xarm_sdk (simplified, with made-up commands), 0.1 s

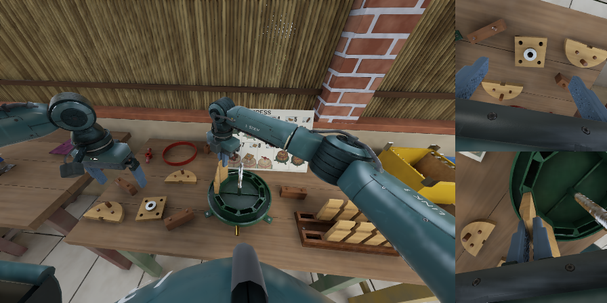R 519 63 177, 1 0 -100, -60 -80 -1, 7. L 359 329 235, 0 0 -100, 0 100 0, 110. Base. Camera 114 8 573, 76 7 -64, 9 -100 0
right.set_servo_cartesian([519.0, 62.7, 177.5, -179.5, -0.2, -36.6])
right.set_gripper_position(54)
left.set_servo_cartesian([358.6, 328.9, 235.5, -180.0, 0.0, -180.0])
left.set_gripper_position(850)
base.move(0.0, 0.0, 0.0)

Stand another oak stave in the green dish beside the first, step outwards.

right.set_servo_cartesian([518.6, 62.7, 172.0, -179.6, -0.1, -36.7])
right.set_gripper_position(0)
left.set_servo_cartesian([358.5, 328.9, 235.5, -180.0, 0.0, -180.0])
